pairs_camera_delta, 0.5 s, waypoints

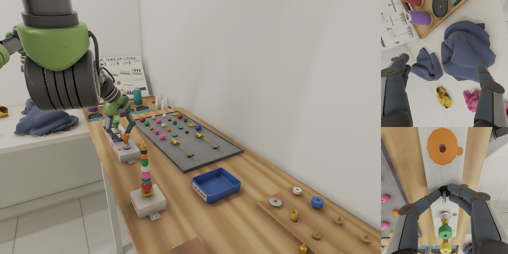R -252 32 848, -1 91 41, -84 22 -50, 14, tips 0 -16 145, 12 14 146, -12 15 146. L -648 -171 1049, -5 53 84, -10 84 -54, 126, tips 0 75 145, 12 -74 147, -12 -74 147. Base. Camera 419, 1 -92 -40

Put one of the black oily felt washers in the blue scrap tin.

R: position x=-1 y=-10 z=-5 rotation rx=-0.3 ry=+0.2 rz=+0.5 grip=-14 thumb thumb_x=+0 thumb_y=+9 thumb_z=-3 index index_x=+0 index_y=-5 index_z=-1 middle middle_x=+0 middle_y=-6 middle_z=-2 | L: position x=+1 y=+0 z=-1 rotation rx=-0.1 ry=+0.2 rz=+0.4 | base forward=+0 left=+0 turn_left=+0.0
